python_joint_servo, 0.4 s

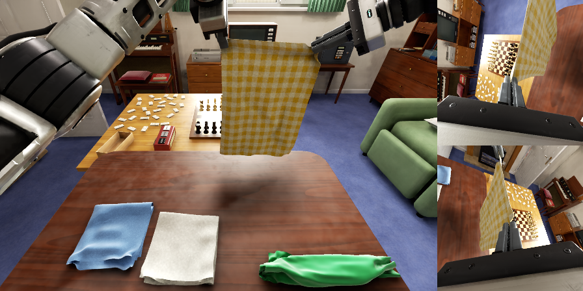R joints 97 35 -64 39 116 -77 -101, 662 -242 1189, 45 71 -54, 77 0 64, 2. L joints 97 -3 -49 47 -132 86 126, 659 -12 1200, 62 -21 -75, -77 0 -64, 2. Torso joints 403. Base. Head 0 37. Camera 127 0 1290, 80 0 -61, 0 -100 0
right.servo_j([1.689, 0.613, -1.117, 0.688, 2.017, -1.351, -1.771])
right.gripper.move(0.002)
left.servo_j([1.688, -0.054, -0.847, 0.815, -2.309, 1.495, 2.193])
left.gripper.move(0.002)
torso.move(0.403)
base.move(0.000, 0.000, 0.000)
head.move(0.000, 0.650)

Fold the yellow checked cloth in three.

right.servo_j([1.631, 0.690, -1.110, 0.828, 2.015, -1.324, -1.717])
right.gripper.move(0.003)
left.servo_j([1.624, -0.022, -0.865, 0.939, -2.317, 1.534, 2.258])
left.gripper.move(0.004)
head.move(0.000, 0.652)
